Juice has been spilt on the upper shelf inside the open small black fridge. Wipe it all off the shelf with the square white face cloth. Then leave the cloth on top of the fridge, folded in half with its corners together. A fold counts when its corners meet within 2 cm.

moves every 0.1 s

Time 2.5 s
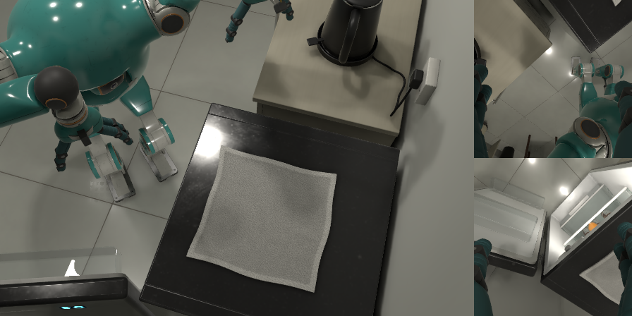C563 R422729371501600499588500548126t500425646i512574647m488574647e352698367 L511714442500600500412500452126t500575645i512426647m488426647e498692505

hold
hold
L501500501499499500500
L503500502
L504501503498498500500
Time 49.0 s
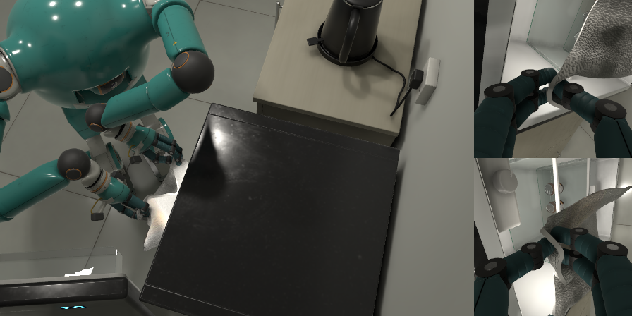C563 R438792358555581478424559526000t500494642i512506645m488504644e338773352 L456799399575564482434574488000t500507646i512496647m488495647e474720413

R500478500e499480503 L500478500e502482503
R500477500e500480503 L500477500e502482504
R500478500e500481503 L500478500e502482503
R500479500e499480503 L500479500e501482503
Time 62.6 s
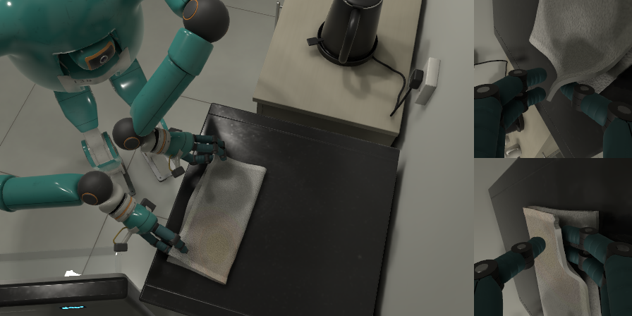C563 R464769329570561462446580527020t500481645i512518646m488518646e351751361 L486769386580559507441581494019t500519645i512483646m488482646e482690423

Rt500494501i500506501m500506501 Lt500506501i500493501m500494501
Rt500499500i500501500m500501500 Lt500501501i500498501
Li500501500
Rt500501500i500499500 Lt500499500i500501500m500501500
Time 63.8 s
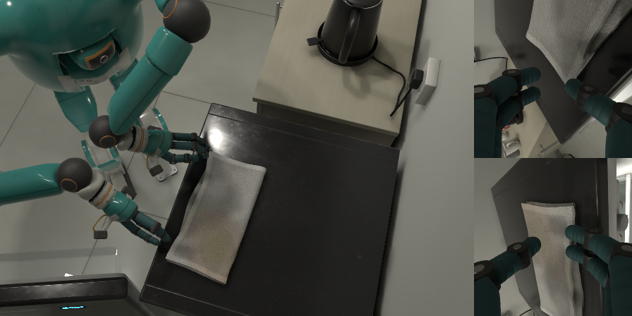C563 R453764335570560462446580527025t500479645i512520647m488521646e341751360 L473765385580559506441581494025t500522645i512479647m488479647e473686421

R480479511 L477479499
R482476510 L479476498e481482503
R484479509 L482479499e479481504
R486482507 L484482499e482485503
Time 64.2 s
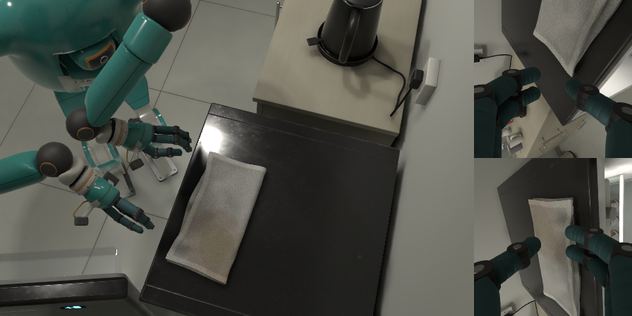C563 R445755339570560462446580526025t500479645i512520647m488521646e334747359 L464755385580559506441581494025t500522645i512479647m488479647e464679422

R490486505 L488487499
R494491504 L492491499
R497496502 L496496500
hold
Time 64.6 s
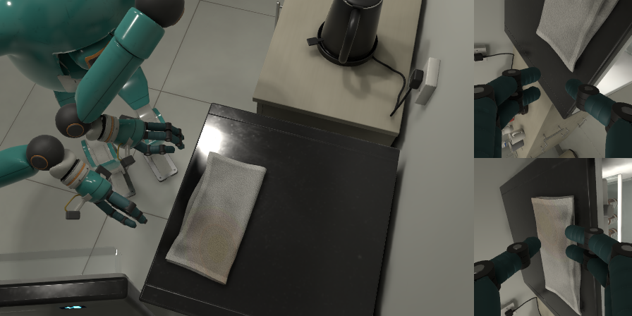C563 R442752341570560462446580527025t500479645i512520647m488521646e332744359 L461752385580559507441581494025t500522645i512479647m488479647e461676422

R500500500
hold
hold
R500500500
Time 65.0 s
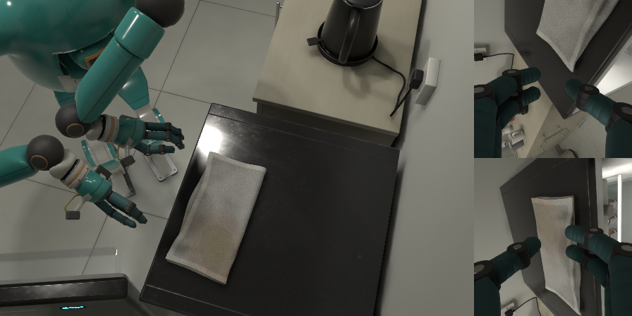C563 R442752341570560462446580527025t500479645i512520647m488521646e332744359 L461752385580559507441581494025t500522645i512479647m488479647e461676422

hold
hold
hold
hold
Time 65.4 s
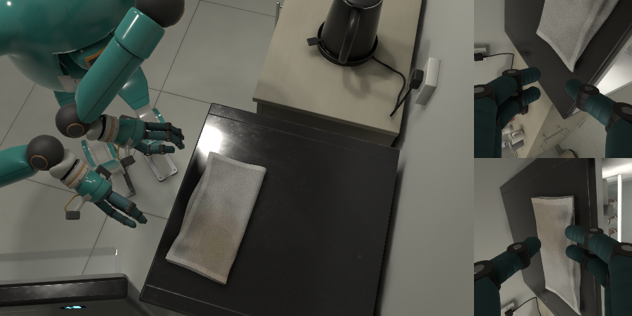C563 R442752341570560462446580527025t500479645i512520647m488521646e332744359 L461752385580559507441581494025t500522645i512479647m488479647e461676422

hold
hold
hold
hold
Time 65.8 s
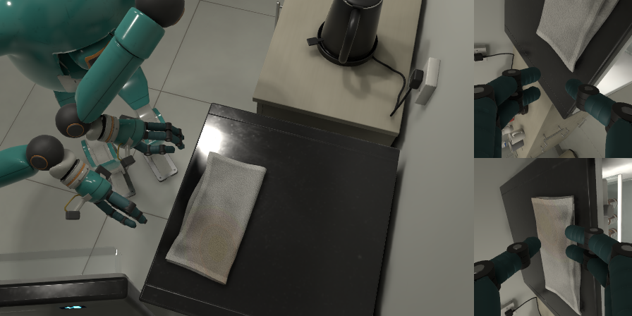C563 R442752341570560462446580527025t500479645i512520647m488521646e332744359 L461752385580559507441581494025t500522645i512479647m488479647e461676422

hold
hold
hold
hold
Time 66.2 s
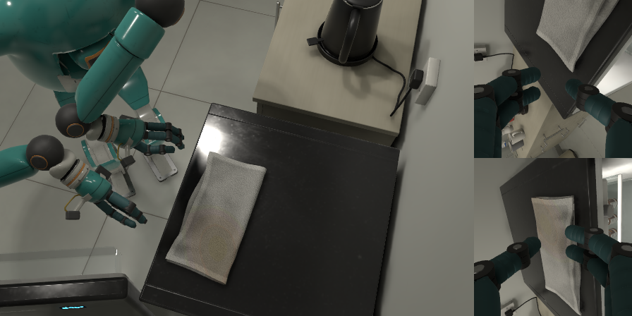C563 R442752341570560462446580527025t500479645i512520647m488521646e332744359 L461752385580559507441581494025t500522645i512479647m488479647e461676422

done
